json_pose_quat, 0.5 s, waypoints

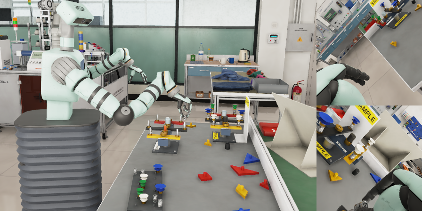R 589 -166 969, 3 -1 -100, 96 -27 4, 4, tips 13 27 104, 13 48 105, 6 38 53. L 400 412 1038, 0 0 -100, -98 17 0, 81, tips 13 10 103, 18 -89 104, 3 -90 105. Base. Camera 252 -1683 1382, 13 96 -23, 99 -13 1
{"right": {"position": [0.589, -0.166, 0.969], "rotation": [0.015, 0.796, 0.605, 0.010], "gripper": 0.004, "thumb": [0.013, 0.027, 0.104], "index": [0.013, 0.048, 0.105], "middle": [0.006, 0.038, 0.053]}, "left": {"position": [0.400, 0.412, 1.038], "rotation": [0.000, -0.643, 0.766, 0.000], "gripper": 0.081, "thumb": [0.013, 0.010, 0.103], "index": [0.018, -0.089, 0.104], "middle": [0.003, -0.090, 0.105]}, "base": [0.000, 0.000, 0.000]}

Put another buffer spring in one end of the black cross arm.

{"right": {"position": [0.589, -0.168, 0.963], "rotation": [-0.001, 0.796, 0.605, 0.005], "gripper": 0.000, "thumb": [0.014, 0.038, 0.101], "index": [0.015, 0.037, 0.101], "middle": [0.006, 0.037, 0.053]}, "left": {"position": [0.401, 0.412, 1.038], "rotation": [-0.003, -0.643, 0.766, 0.000]}}
